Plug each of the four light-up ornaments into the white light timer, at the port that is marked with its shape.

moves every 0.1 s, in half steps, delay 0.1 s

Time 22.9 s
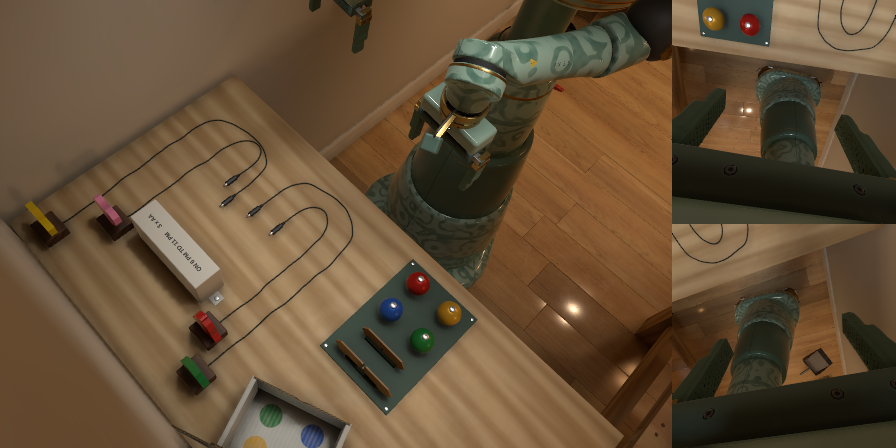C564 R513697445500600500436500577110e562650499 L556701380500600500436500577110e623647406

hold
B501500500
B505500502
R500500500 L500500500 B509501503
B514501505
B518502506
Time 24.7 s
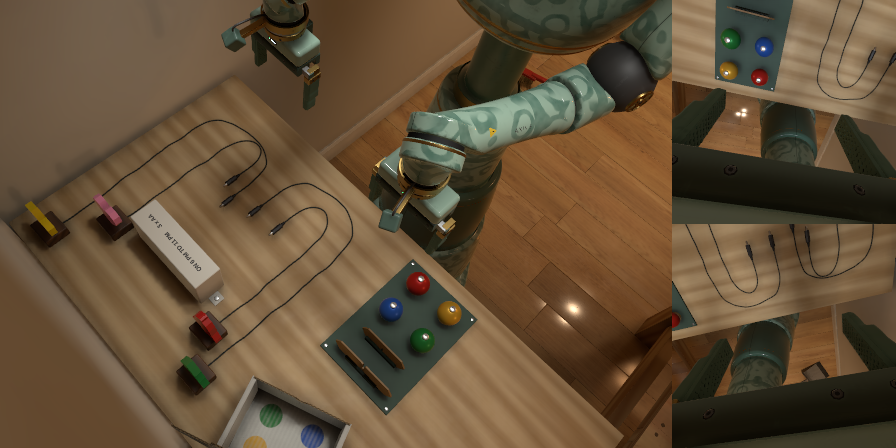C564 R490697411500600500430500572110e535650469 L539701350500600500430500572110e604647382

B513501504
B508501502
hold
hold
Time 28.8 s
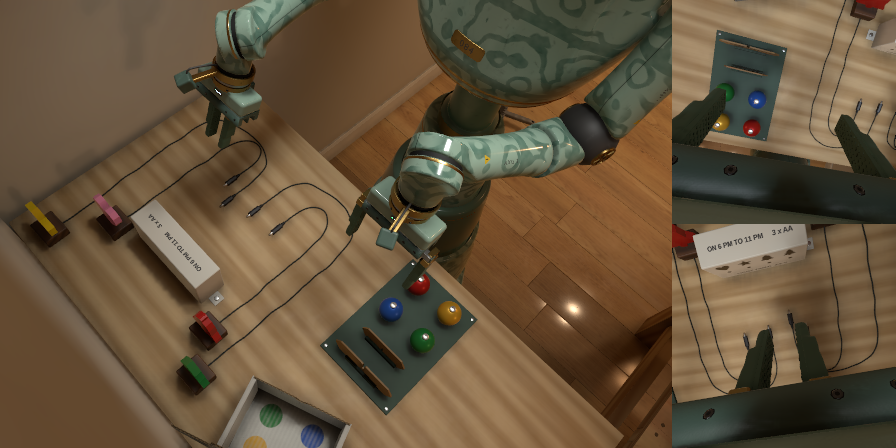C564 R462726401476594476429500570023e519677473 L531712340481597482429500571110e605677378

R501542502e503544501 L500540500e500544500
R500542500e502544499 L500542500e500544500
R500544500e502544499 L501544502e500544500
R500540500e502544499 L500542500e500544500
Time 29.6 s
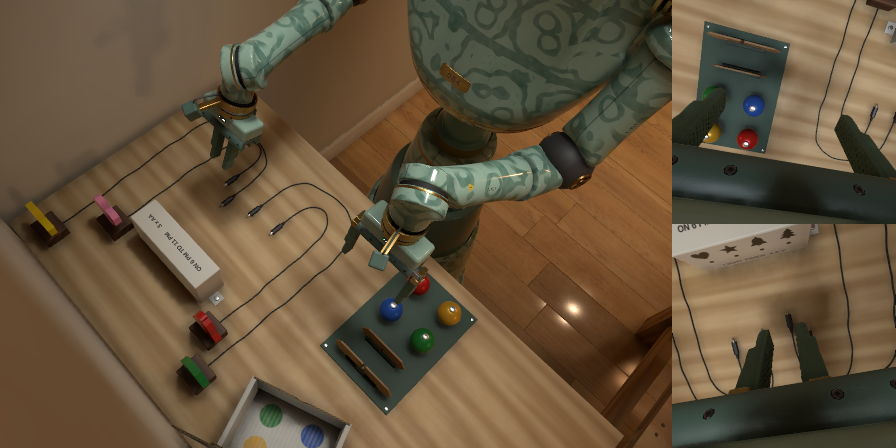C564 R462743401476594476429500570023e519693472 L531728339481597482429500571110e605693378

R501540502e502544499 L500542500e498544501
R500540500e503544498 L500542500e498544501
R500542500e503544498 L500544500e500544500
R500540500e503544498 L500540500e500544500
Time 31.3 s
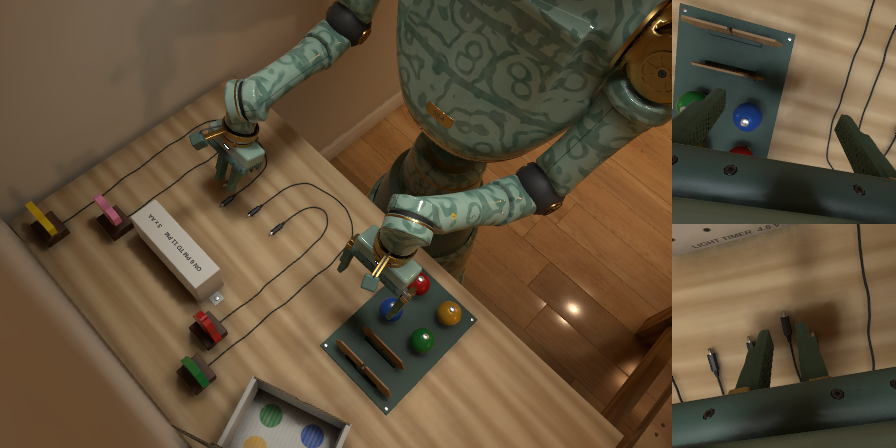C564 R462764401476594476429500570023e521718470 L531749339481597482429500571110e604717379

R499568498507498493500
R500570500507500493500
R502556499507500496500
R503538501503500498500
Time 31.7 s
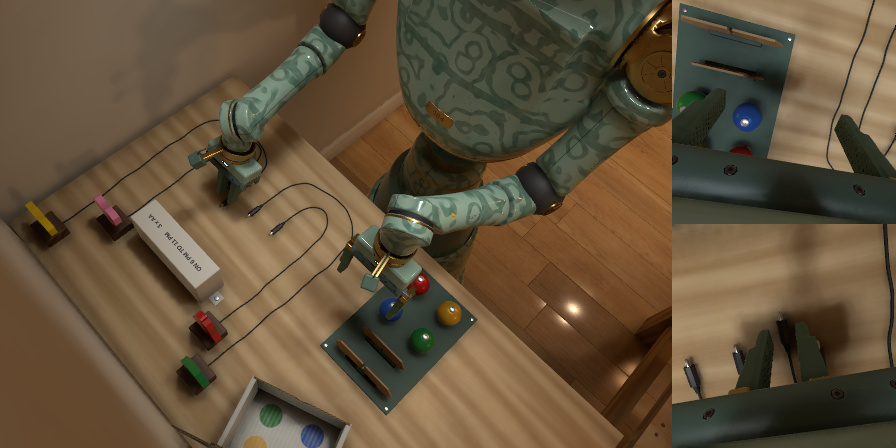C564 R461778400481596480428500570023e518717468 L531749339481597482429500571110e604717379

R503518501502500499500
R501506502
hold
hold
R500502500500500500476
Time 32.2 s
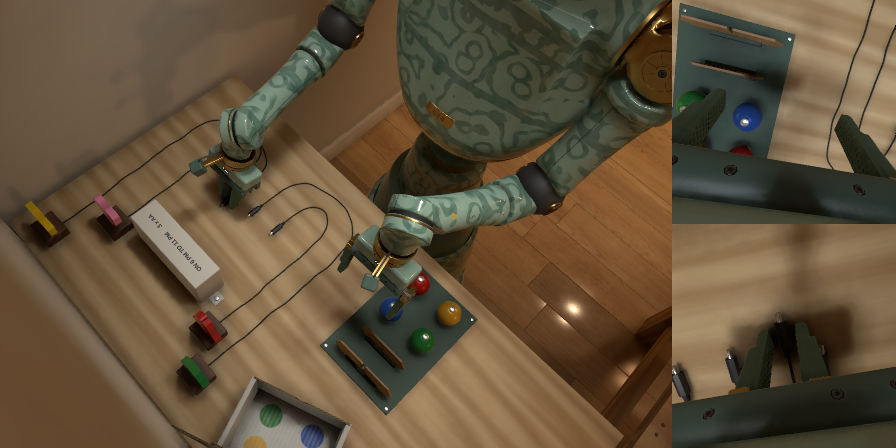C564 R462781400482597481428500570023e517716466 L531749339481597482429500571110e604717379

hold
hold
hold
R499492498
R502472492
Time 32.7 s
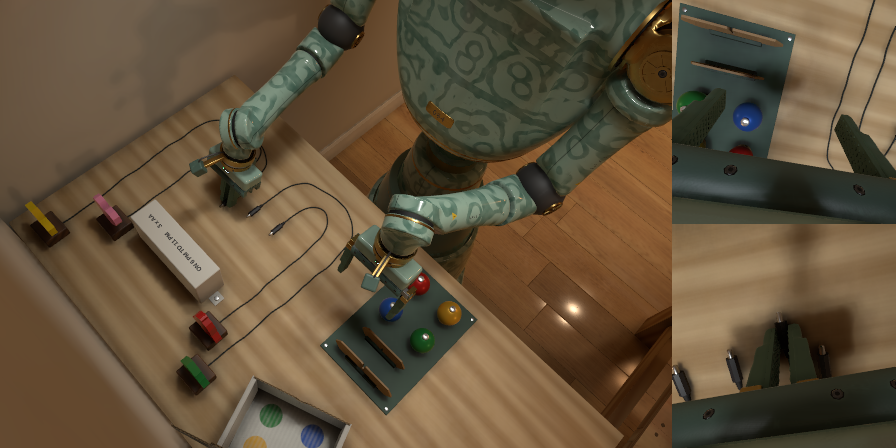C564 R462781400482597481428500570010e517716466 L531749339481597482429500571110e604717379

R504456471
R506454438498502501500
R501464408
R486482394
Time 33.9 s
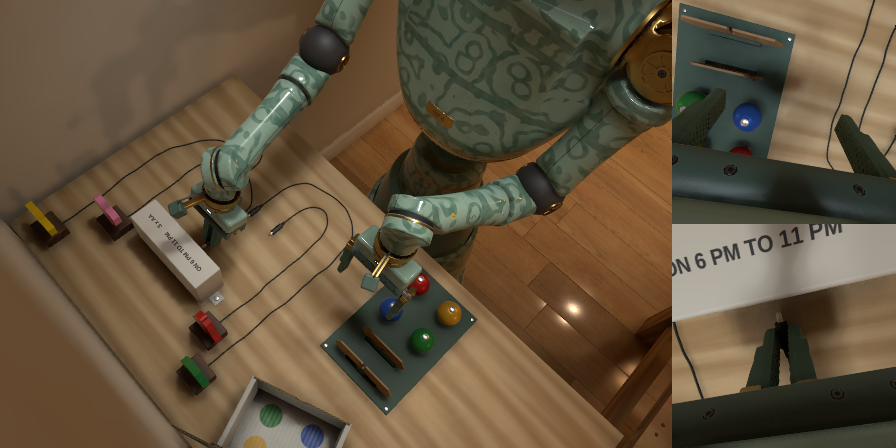C564 R457772373480596481430500571010e509707442 L531749339481597482429500571110e604717379

R491500489
R489498488
R489498488
R488498489
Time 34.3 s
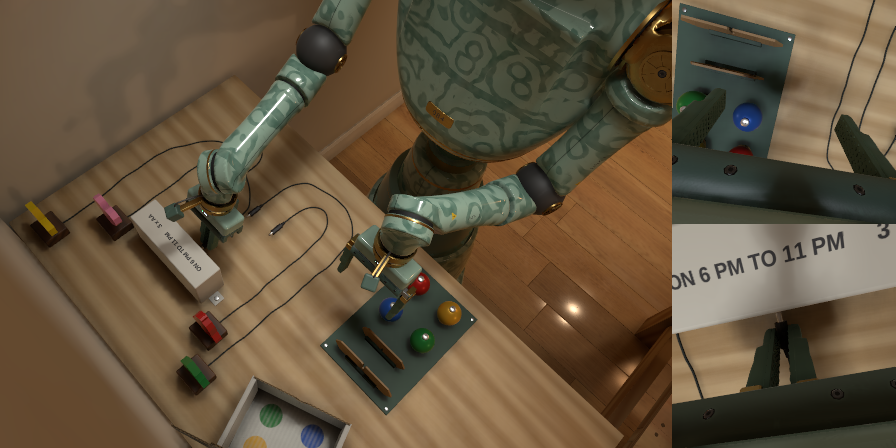C564 R455773371481596481430500571010e507705440 L531749339481597482429500571110e604717379

R488498486
R483498482
R481500479
R483500482
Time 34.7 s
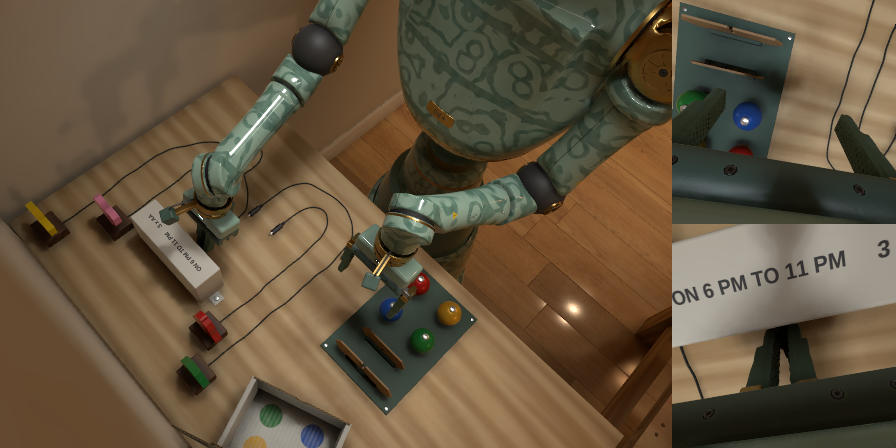C564 R453772370481597482430500571010e505702437 L531749340481596482430500571110e604717379

hold
hold
R494498494497500502500
R500498500498500501500
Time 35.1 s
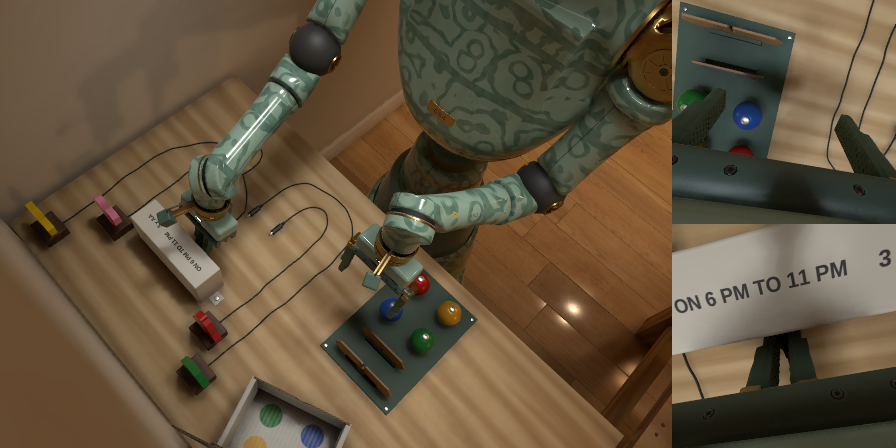C564 R453772370482597483430499571010e504701435 L531749340481596482430500571110e604717379

R501498502
hold
hold
hold
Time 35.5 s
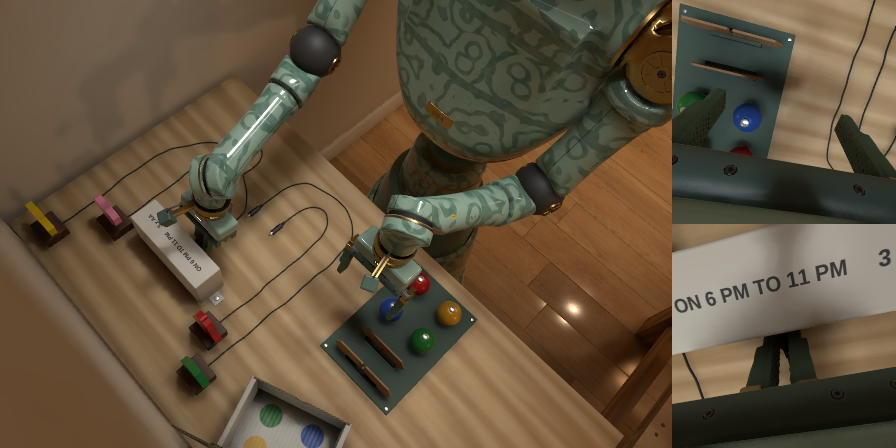C564 R453772370481597482430500571010e505702437 L531749339481597482429500571110e604717379

R503498501500500500517
hold
hold
hold
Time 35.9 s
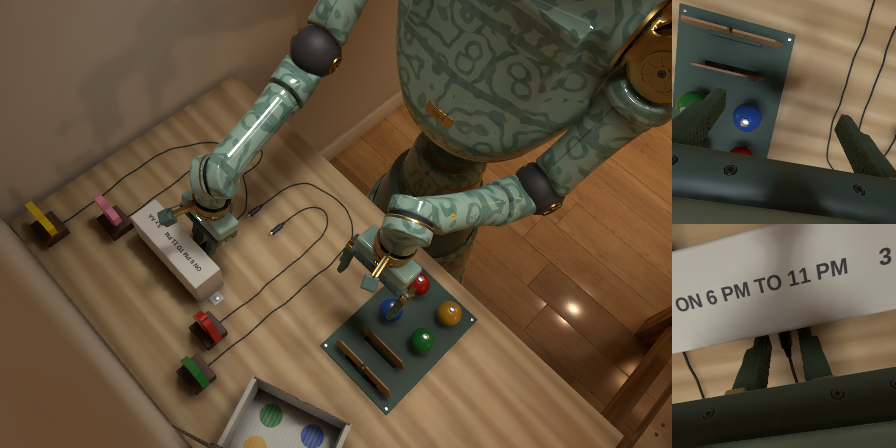C564 R453772370481597482430500571027e505702437 L531749339481597482429500571110e604717379

R499496503
R502480511
R508462526
R514454560
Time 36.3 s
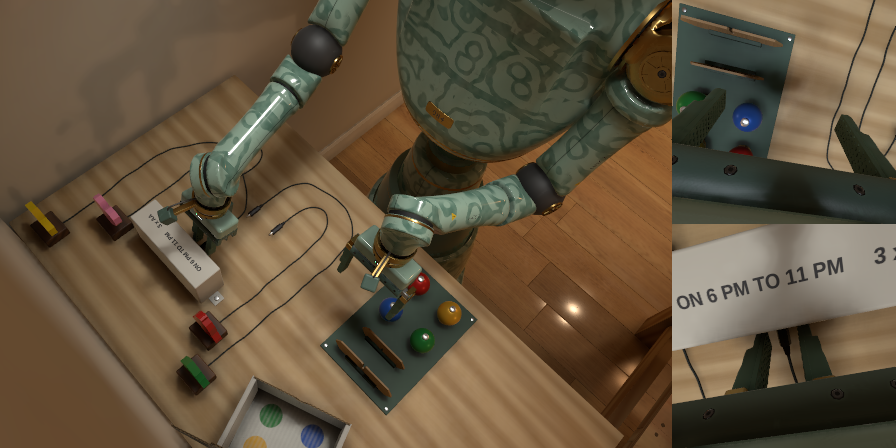C564 R453771370481597482430500571027e506703438 L531749339481597482429500571110e604717379

R518458591
R520472609
R519486615500500500500e540538591
R521500614e538530595
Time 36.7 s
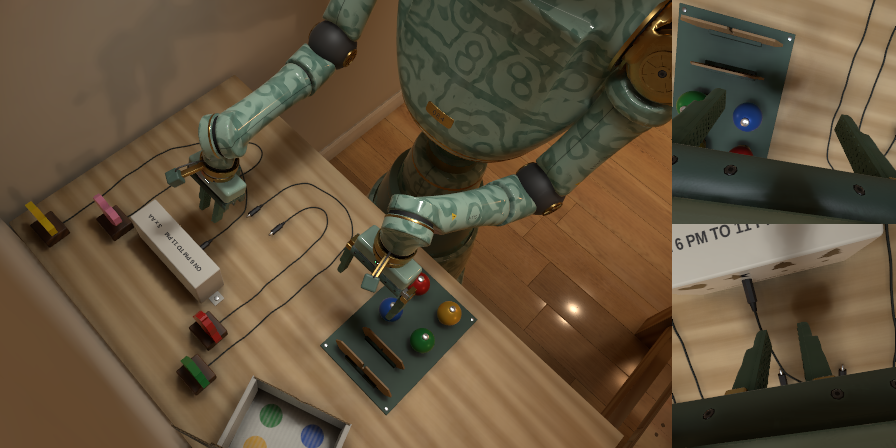C564 R457762390481596482430500571027e516715457 L531749339481597482429500571110e604717379

R521510611
R522520594
R522526569
R515520536
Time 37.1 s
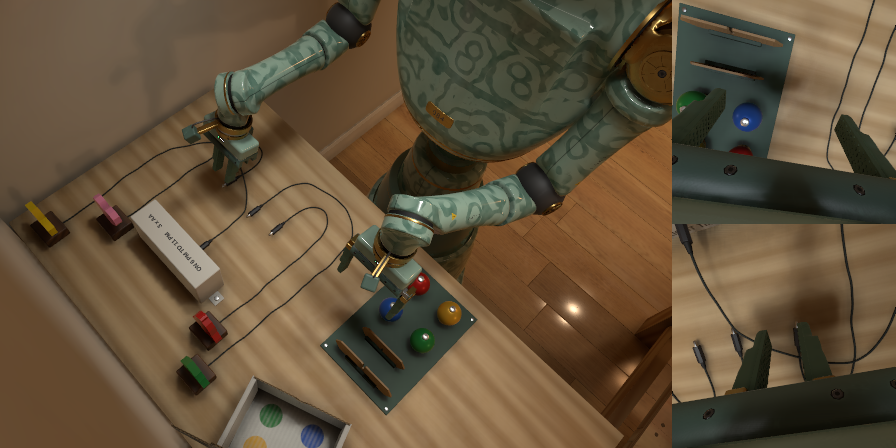C564 R461764409481596481430500571027e522718471 L531749339481597482429500571110e604717379

hold
hold
R500498500
R500506500500502500500
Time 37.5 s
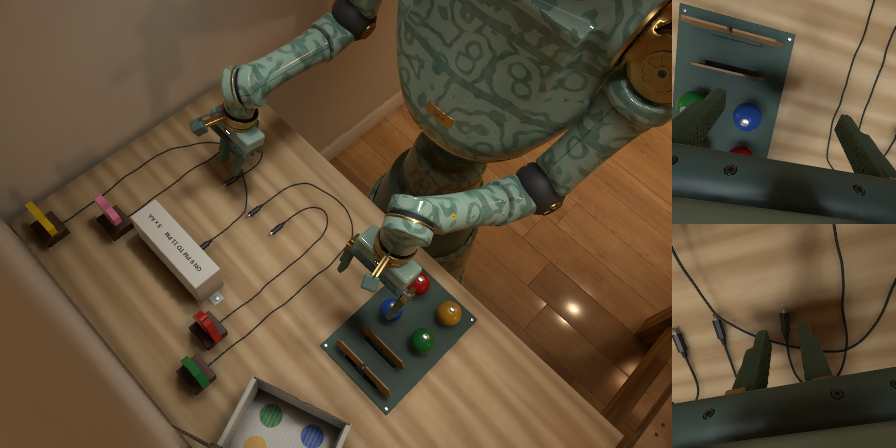C564 R463767413481597482430500571027e524718475 L531749339481597482429500571110e604717379

R499538498500510500500
R501570497500516500500
R501572497500516500500
R500552500500512500500
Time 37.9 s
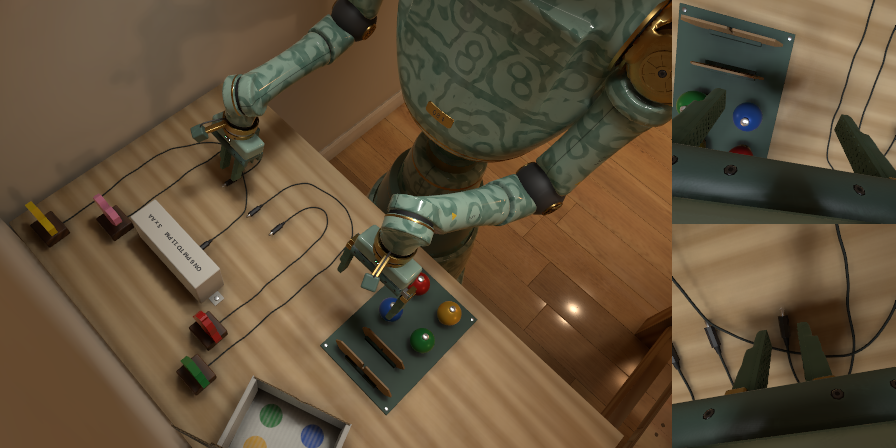C564 R463774413481597483434500575027e524718474 L531749339481597482429500571110e604717379

R500526500
hold
hold
R501500502500500500472
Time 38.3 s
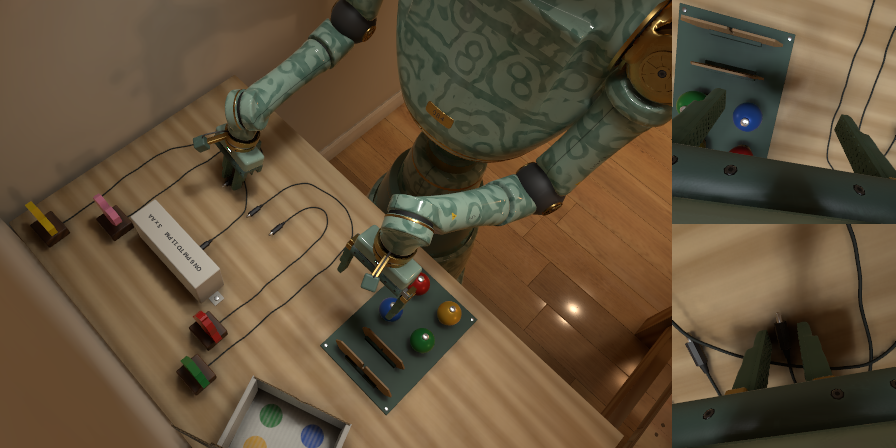C564 R463781413480597484438500579027e524718473 L531749339481597482429500571110e604717379

hold
hold
R502498499
R501496497
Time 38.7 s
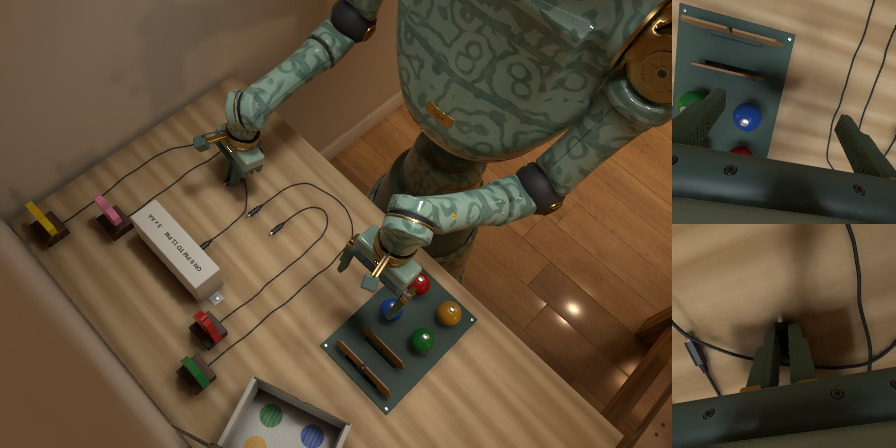C564 R463781413480597484438500579010e524718473 L531749339481597482429500571110e604717379

R501478494
R503458483498498501500
R510446457498496501500
R515446429500494500500
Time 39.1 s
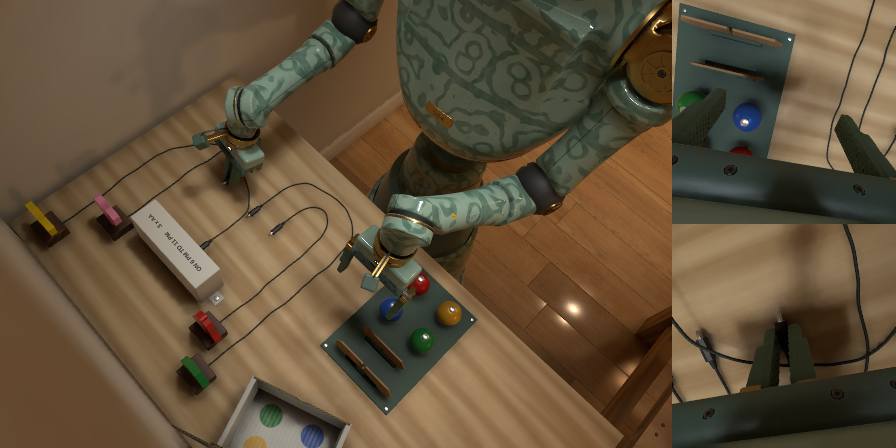C564 R463776410479596483438500578010e525718471 L531749339481597482429500571110e604717379

R518458408500492500500
R516474398500494500500
R513488395500494500500
R508496393498494501500
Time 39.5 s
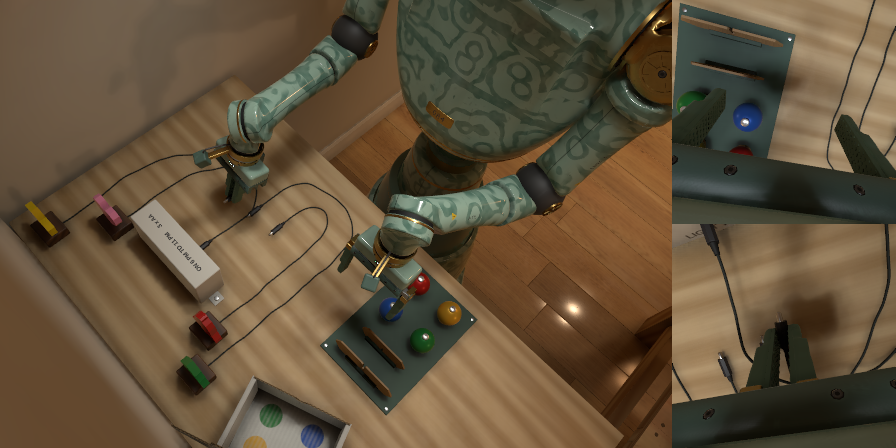C564 R466768394480596482434500576010e524717459 L531749339481597482429500571110e604717379

R502508395498492501500
R494516398498492501500
R486518422
R483516449498496501500
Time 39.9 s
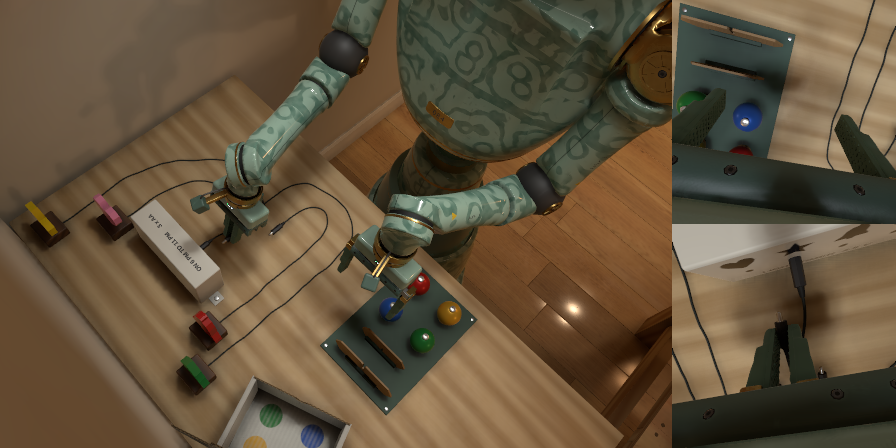C564 R466770372481596482431500572010e517710442 L531749339481596482429500571110e604717379

R487510477
hold
R499500503
hold
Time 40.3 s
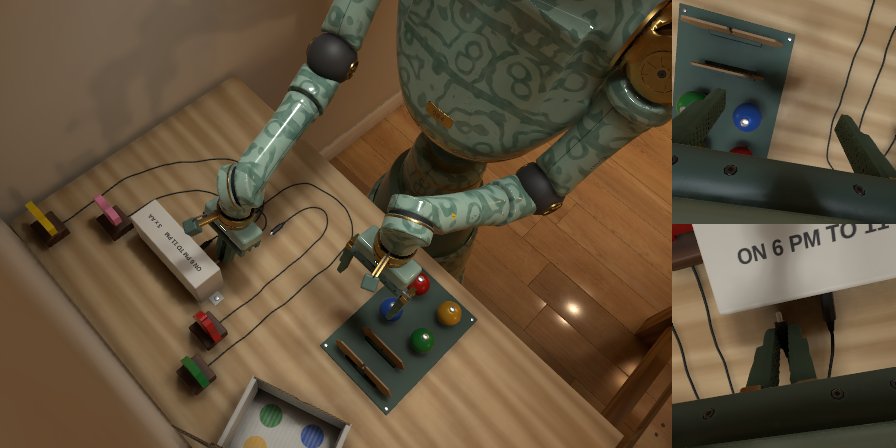C564 R464772365480596481429500571010e512705436 L531749339481597482429500571110e604717379

hold
hold
R497500499
R494502494
R492502491
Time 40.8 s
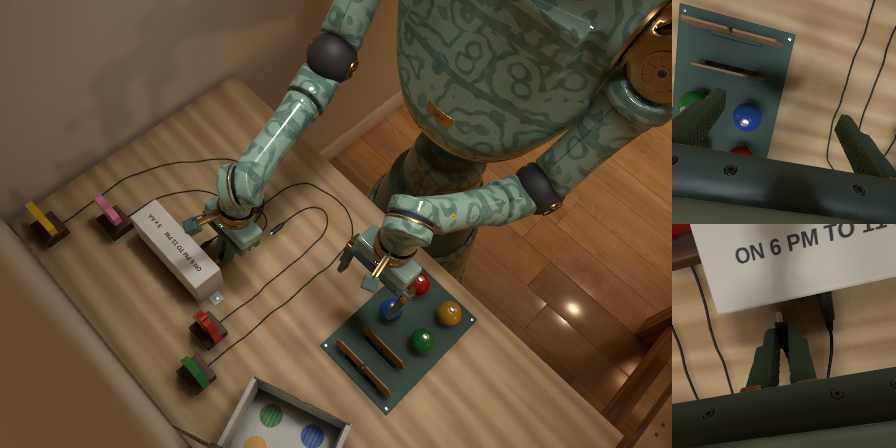C564 R463772365480596481429500571010e512705435 L531749339481597482429500571110e604717379

R491500489
R489498488
R486496486
R484496484
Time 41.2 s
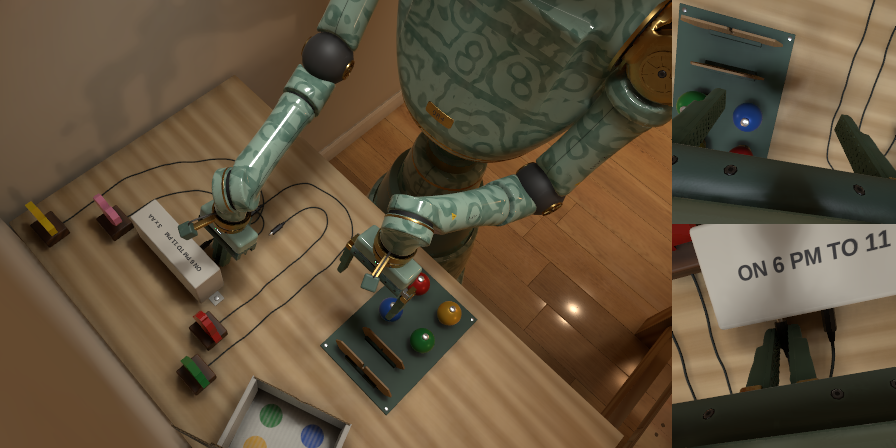C564 R461772363481596481429500571010e509702432 L531749340481596482429500571110e604717379

R483498482
R484498484
hold
hold
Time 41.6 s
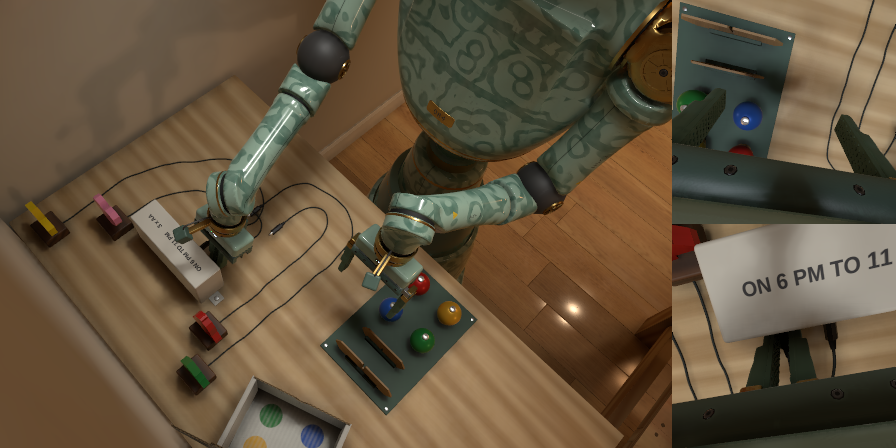C564 R460772362482597482430500571010e507699430 L531749340481596482430500571110e604717379

hold
R495498496498500501500
R501496502
hold
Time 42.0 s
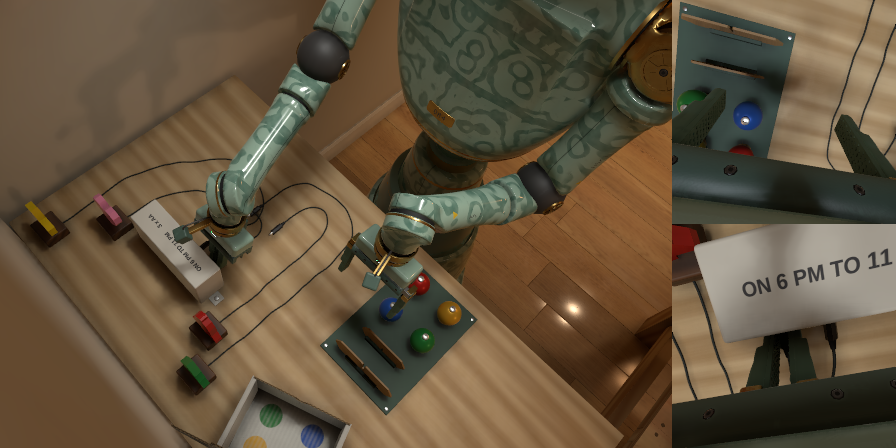C564 R461772362482597482430500571010e508700430 L531749340481596482429500571110e604717379

R503496501
R503496501500500500500
hold
hold
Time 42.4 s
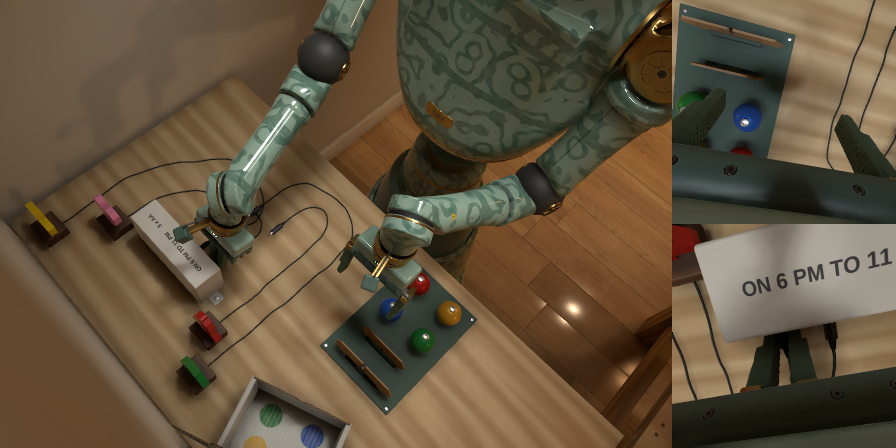C564 R461772362482597482430500571010e508701431 L531749339481597482429500571110e604717379

R503496501498500501517
hold
R501498502
hold
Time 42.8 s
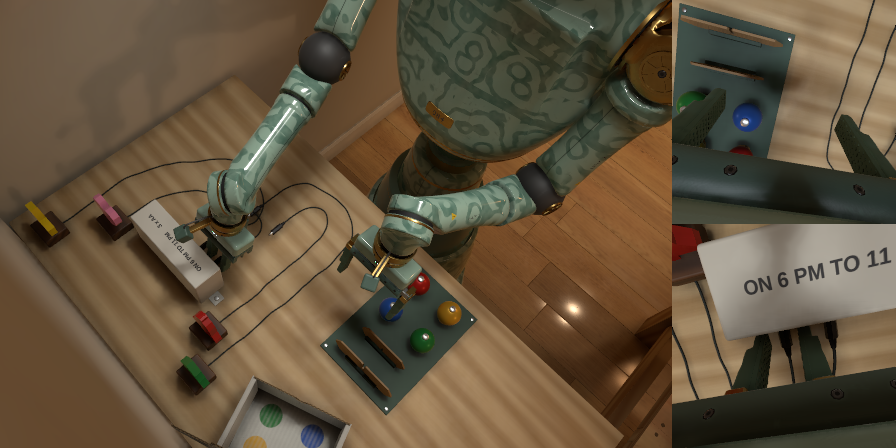C564 R461772362481596482430500571027e509701432 L531749339481597482429500571110e604717379

R501498502
R506482508
R511466519
R519456543
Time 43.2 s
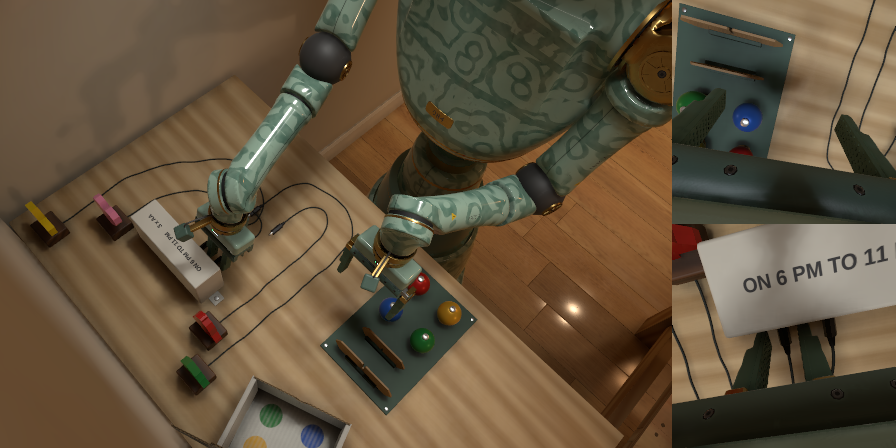C564 R461770363481596482430500571027e511704434 L531749339481597482429500571110e604717379

R529456568e544548562
R535468585e549550573
R536484589502498499500
R539500590
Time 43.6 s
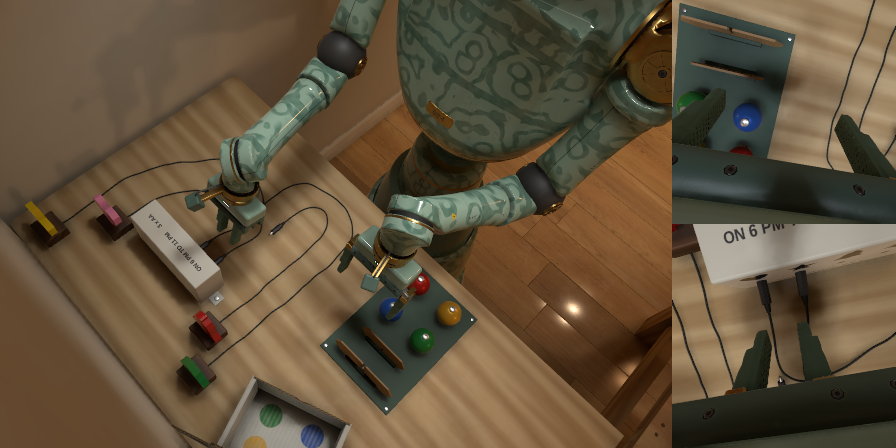C564 R467762374481596481430500571027e518711445 L531749339481597482429500571110e604717379

R539512587
R536522572500500500500
R527524551
R516516528
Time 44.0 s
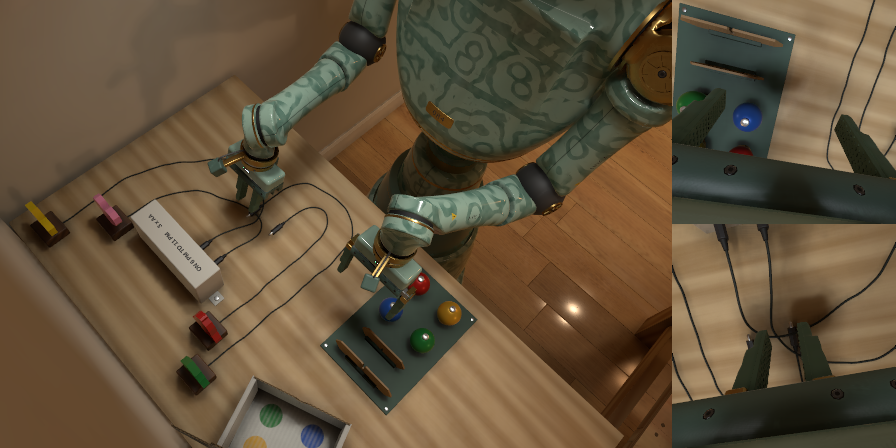C564 R474764392482596481429500570027e529718460 L531749339481597482429500571110e604717379

hold
R503502501
hold
hold
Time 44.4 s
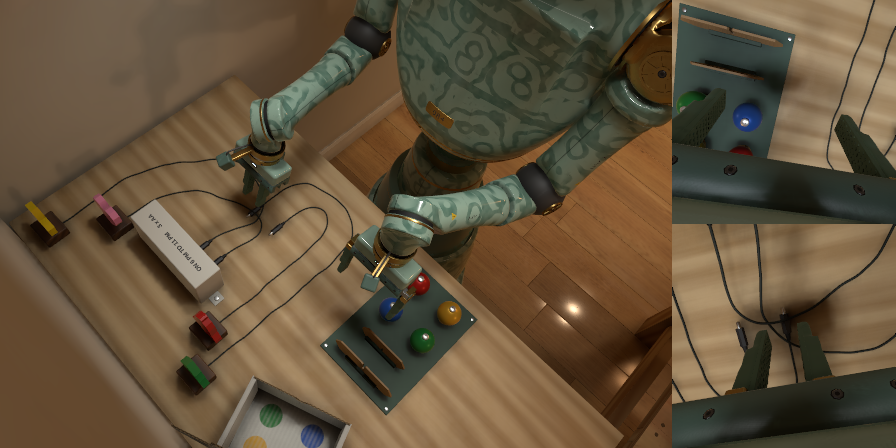C564 R476766395482596481429500570027e531719463 L531749339481597482429500571110e604717379

hold
R475520481500502500491
R455542462500504500500
R463554470
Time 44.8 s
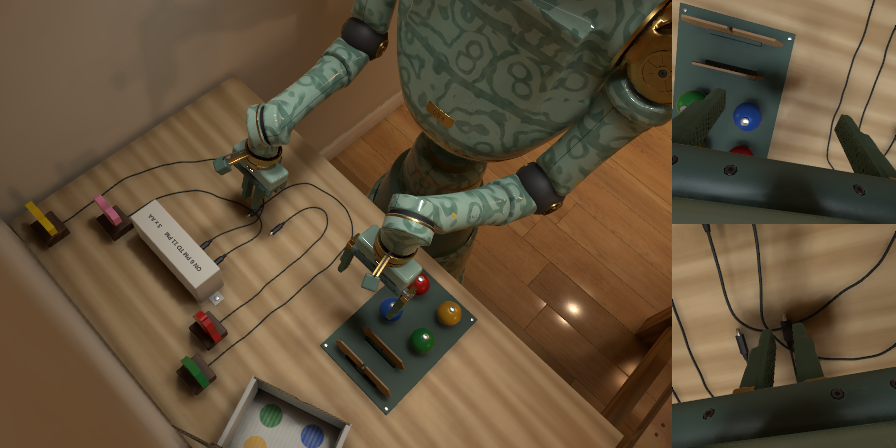C564 R473769393482597482430500571018e529718462 L531749340481596482429500571110e604717379

R487556487
R500544500
R502526503
R509512506
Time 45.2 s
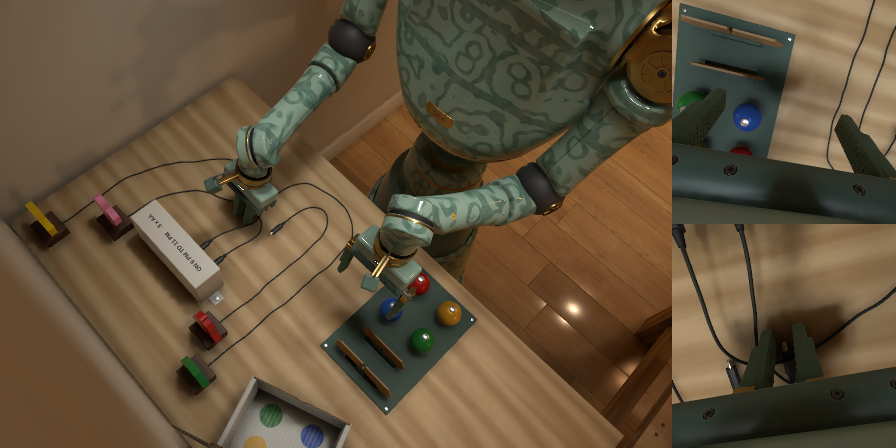C564 R470779390482597482430500572018e523717458 L531749340481596482429500571110e604717379

R517506510
R523502516
R523502520
R517502518
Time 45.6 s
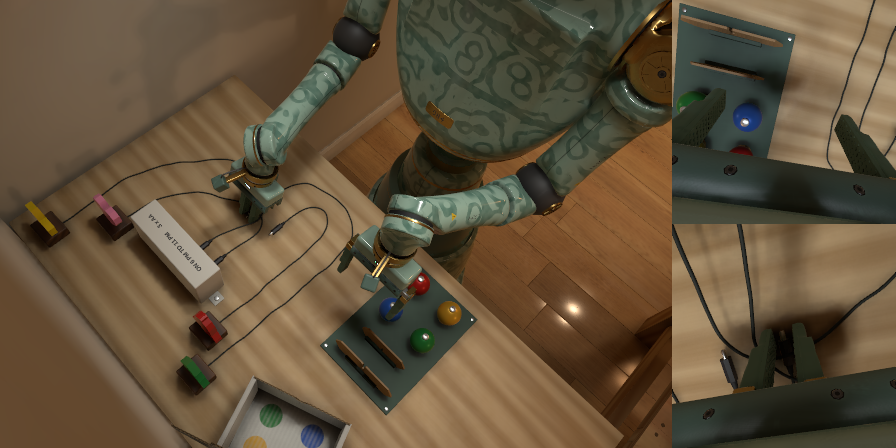C564 R474781392481596481430500572018e525717461 L531749339481597482429500571110e604717379

R512502514
R507502507
hold
hold
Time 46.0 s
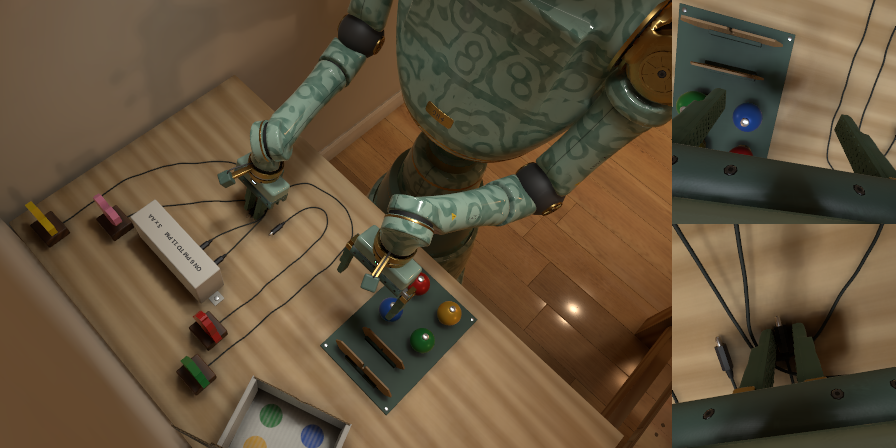C564 R476781394481596481430500572018e528718464 L531749339481597482429500571110e604717379

hold
R504500502
R505500504
R505500504
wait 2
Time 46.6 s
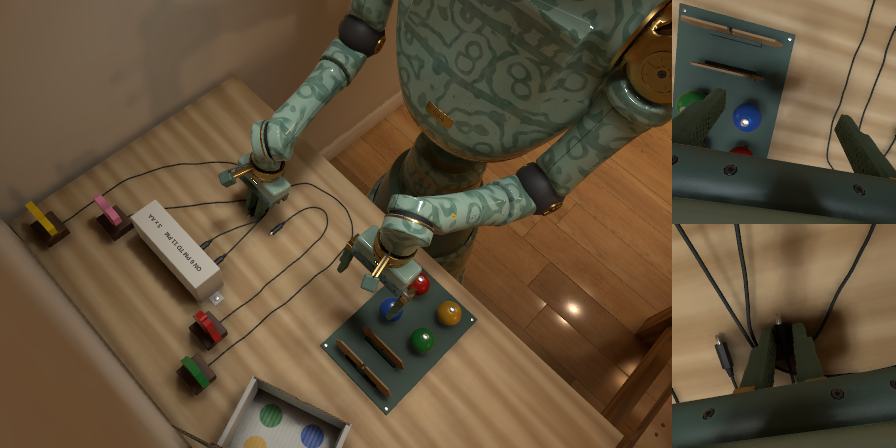C564 R476781395481596481430500572018e528718464 L531749339481597482429500571110e604717379

hold
R504500502500500500491
R504500502500500500491
R501500502502498499491
R500500500502498499494
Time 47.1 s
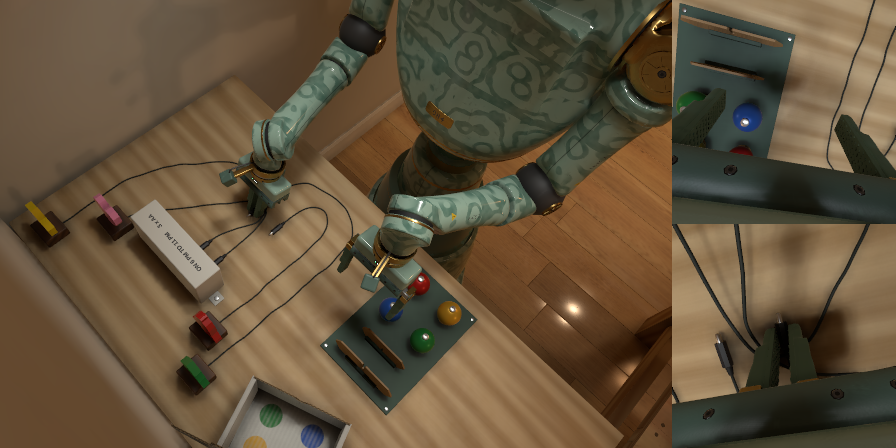C564 R477781395481596481430500572011e528718464 L531749339481597482429500571110e604717379

R500500500500500500494
R500500500500500500495
R500496500500500500500
R493480497
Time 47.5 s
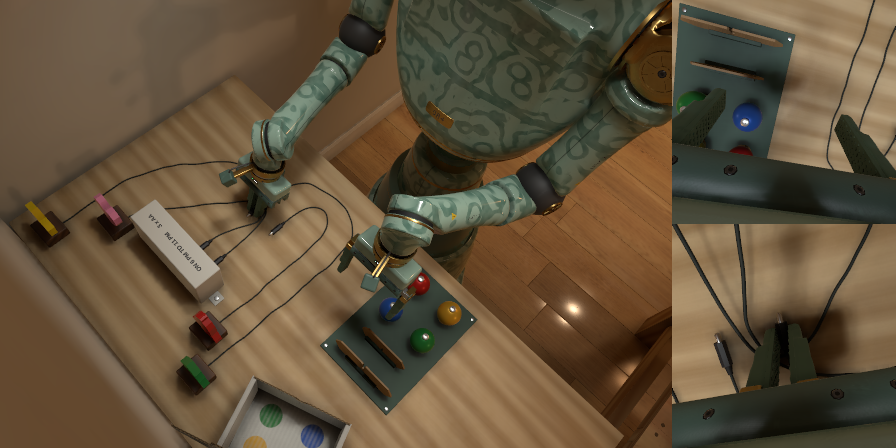C564 R476781395482597482430500571011e528718464 L531749339481597482429500571110e604717379

R481458493
R456440491
R431436491
R410452491
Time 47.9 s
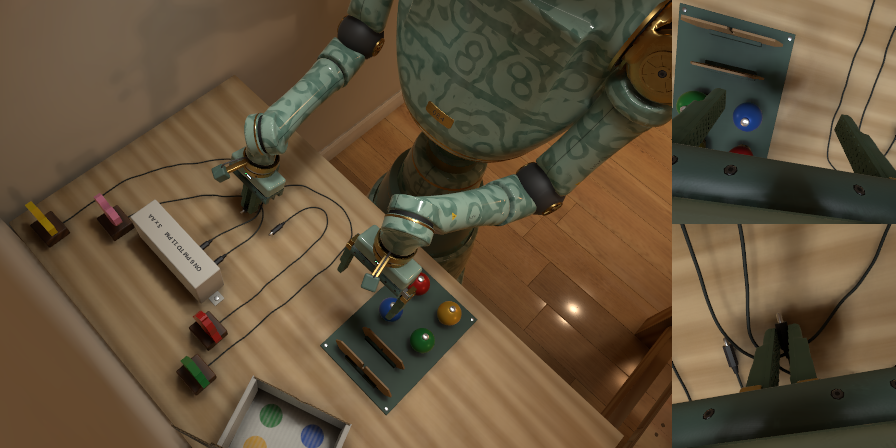C564 R472774394482597481430500571011e526718462 L531749339481596482429500571110e604717379

R398472491499500503500
R396496488
R400514483
R424524481
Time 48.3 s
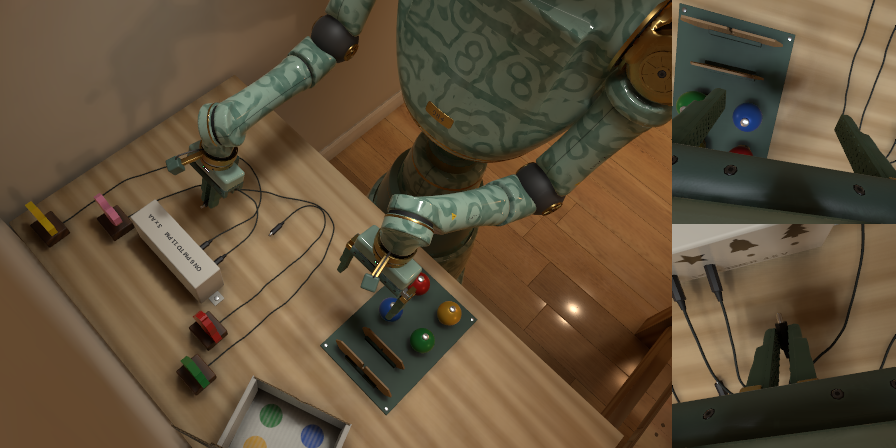C564 R452767392481596481430500571011e512713455 L531749339481596482429500571110e604717379

R453524481
R481516489
R495504496
hold
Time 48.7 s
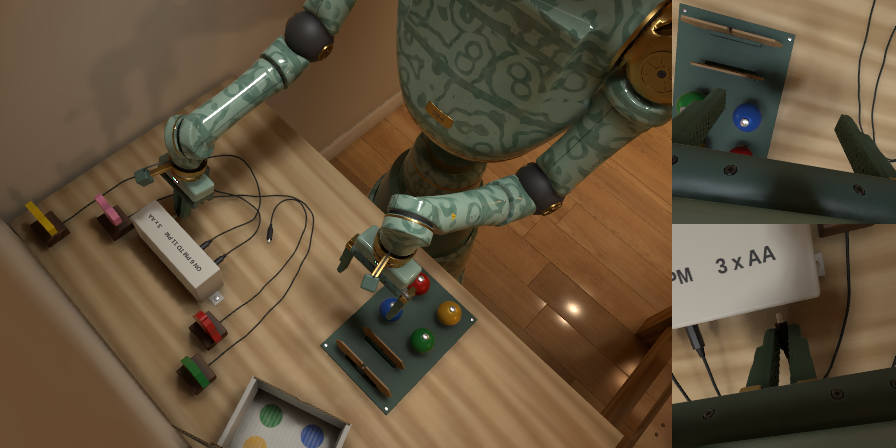C564 R440772388481596481430500571011e502706449 L531749339481597482429500571110e604717379

hold
R498502497
R496504493
R492502491
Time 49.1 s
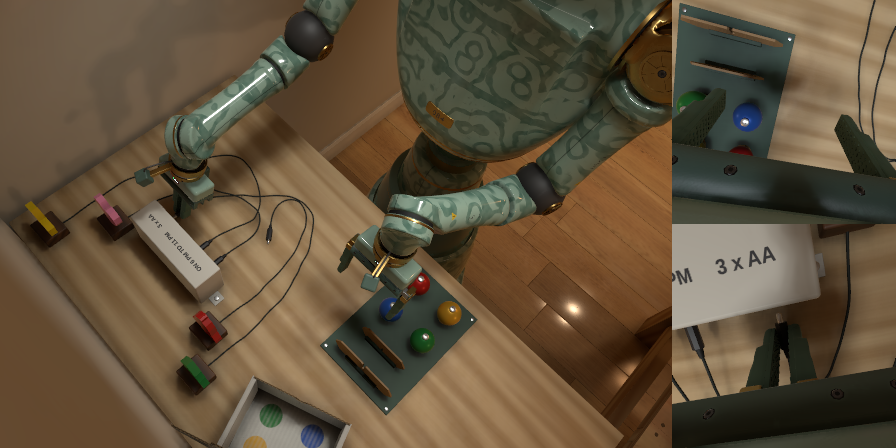C564 R440772388481596481430500571011e501706448 L531749339481597482429500571110e604717379

R491500489
R488498489
R486498486
R482498483498500501500
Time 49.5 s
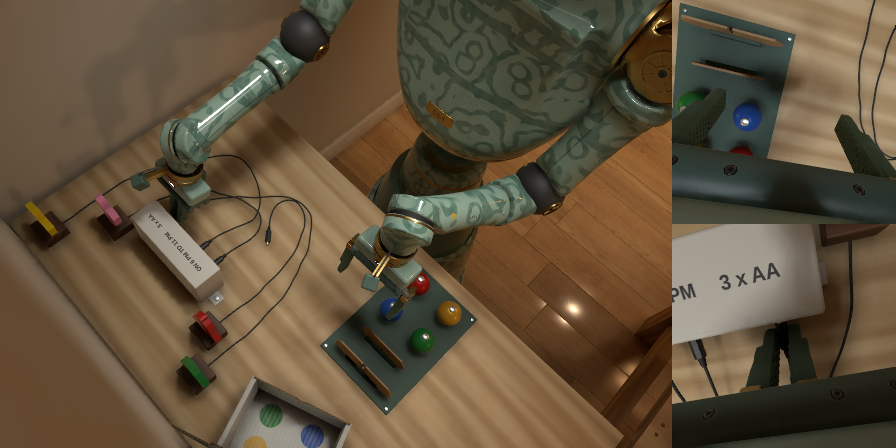C564 R439773386481596482430500571011e499704446 L531749340481596482429500571110e604717379

R479498480
R479500480
hold
hold
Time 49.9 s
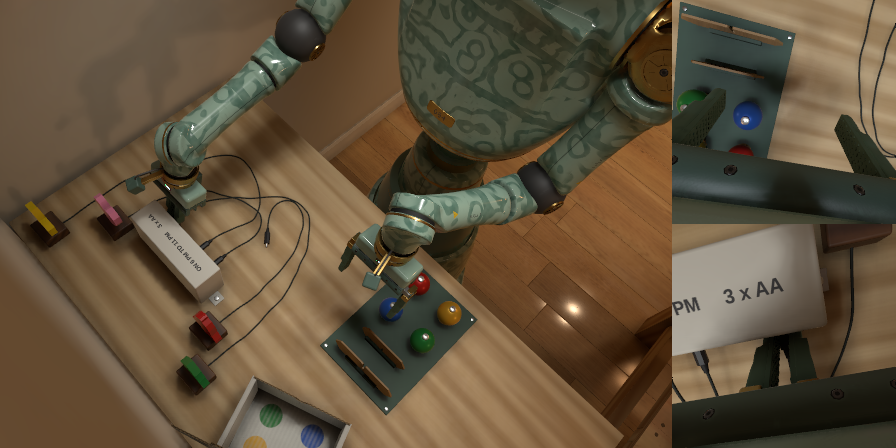C564 R437772385482597483430500571011e497701443 L531749340481596482430500571110e604717379

hold
R494498494497500502500
R500498500
R501498502498500501500
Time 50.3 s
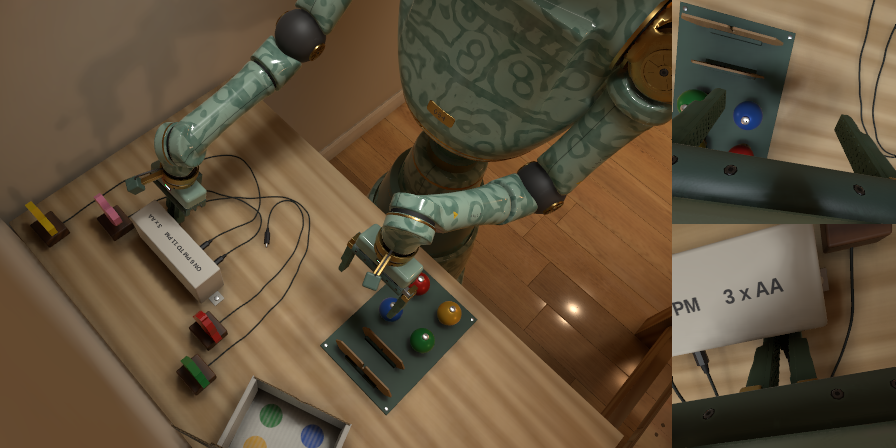C564 R437772385482597483430500571011e497701444 L531749340481596482429500571110e604717379

hold
hold
hold
hold
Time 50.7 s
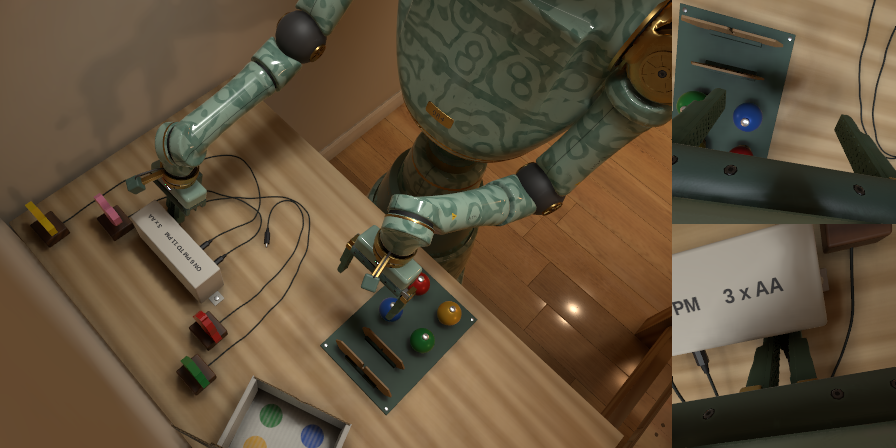C564 R437773385482597482430500571011e498702445 L531749339481597482429500571110e604717379

hold
R501498502498500501517
hold
R501498502500500500500
hold
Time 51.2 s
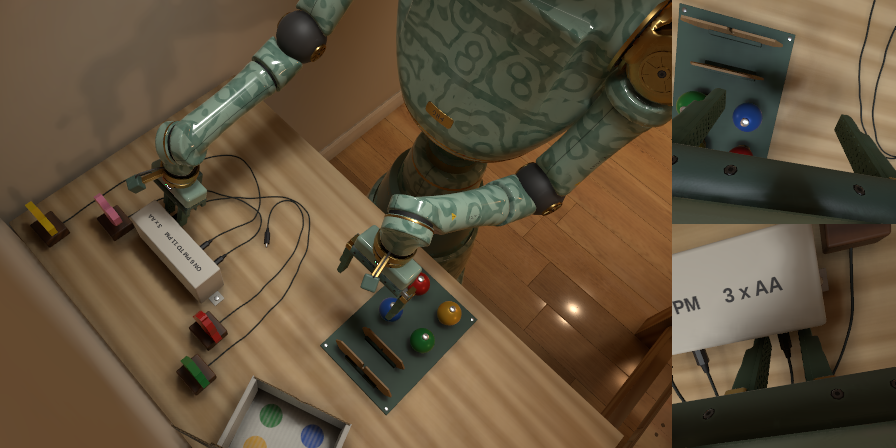C564 R437772385482597482430500571028e498703445 L531749339481597482429500571110e604717379

R504492499500496500500
R510478501500490500500
R526466499500480500500
R547460495500472500500
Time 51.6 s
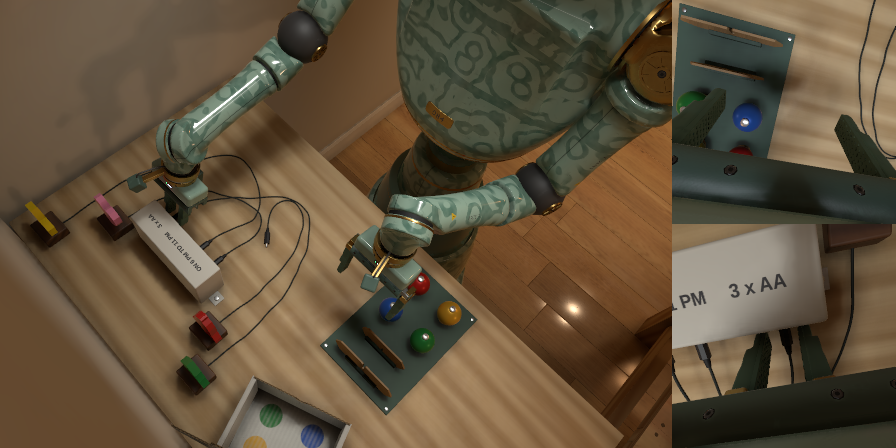C564 R438770385482597481428500569028e499704446 L531749339481597482429500571110e604717379

R567464491500468500500e532528527
R574472489500466500500
R578482486500466500500
R581490484500466500500
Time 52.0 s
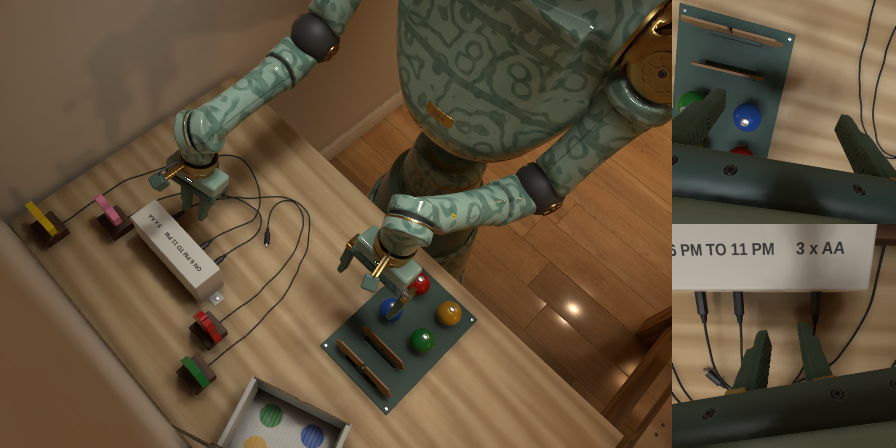C564 R450763384486597478414500552028e505709451 L531749339481597482429500571110e604717379

R581496484500466500500
R582500486501466497500
R580504490501466497500
R580510490500466500500
